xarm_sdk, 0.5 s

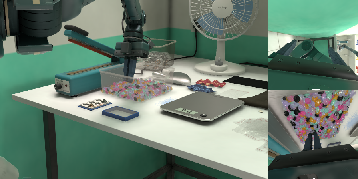R 417 -547 799, -29 22 -93, -79 -61 10, 7. L 79 343 513, 80 -57 -18, -8 -41 91, 110. Base. Camera -788 -144 1125, 91 -32 -28, -33 -94 0
right.set_servo_cartesian([417.2, -547.3, 798.8, 173.9, 20.7, -54.4])
right.set_gripper_position(53)
left.set_servo_cartesian([78.5, 343.3, 512.7, 101.3, -21.8, 50.2])
left.set_gripper_position(850)
base.move(0.0, 0.0, 0.0)

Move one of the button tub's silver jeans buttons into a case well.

right.set_servo_cartesian([399.4, -516.1, 869.6, 179.0, 8.2, -59.0])
right.set_gripper_position(2)
left.set_servo_cartesian([78.5, 343.5, 512.5, 101.3, -21.8, 50.2])
